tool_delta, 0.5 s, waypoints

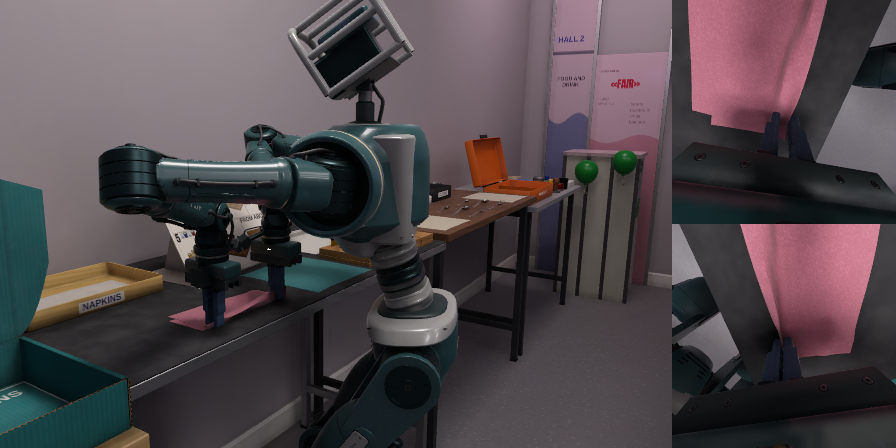R -132 403 1256, 1 100 0, -84 1 54, 2. L -239 407 1097, 0 100 0, 83 0 -56, 13. Base. Camera 1263, 0 19 98, 100 0 0

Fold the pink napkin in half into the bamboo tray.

R500500500500500500498 L499493499500500500511 B500500500
